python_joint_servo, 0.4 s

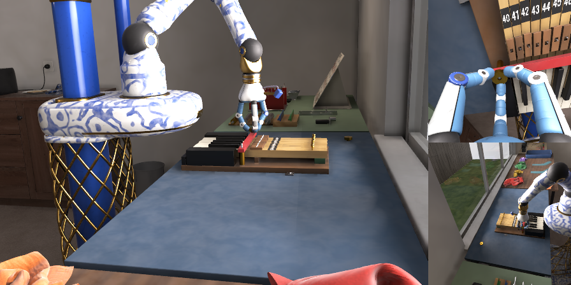R joints -61 48 -48 130 71 37 91, 385 114 848, 0 2 -100, -69 -72 -1, 21, tips 0 -19 145, 17 6 146, -15 12 146. Torso joints 585. Base. Camera 603 -1296 1137, -24 94 -23, 97 23 -5
arm.servo_j([-1.062, 0.835, -0.846, 2.264, 1.237, 0.646, 1.593])
arm.gripper.move(0.021)
arm.move_thumb(0.000, -0.019, 0.145)
arm.move_index(0.017, 0.006, 0.146)
arm.move_middle(-0.015, 0.012, 0.146)
torso.move(0.585)
base.move(0.000, 0.000, 0.000)

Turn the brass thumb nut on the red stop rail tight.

arm.servo_j([-1.135, 0.901, -0.932, 2.265, 1.309, 0.720, 2.304])
arm.gripper.move(0.023)
arm.move_thumb(0.000, -0.022, 0.146)
arm.move_index(0.018, 0.009, 0.146)
arm.move_middle(-0.017, 0.010, 0.146)
torso.move(0.586)
